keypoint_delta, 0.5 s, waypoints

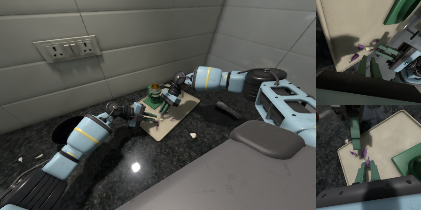R 24 469 411, -48 79 -39, -50 12 86, 13. L -23 458 361, 84 51 20, 33 -77 55, 12. Base. Head -27 45. Camera 513, 0 71 71, 100 0 0

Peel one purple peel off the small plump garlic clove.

R498525506477498518473490541 L500500500 B500500500
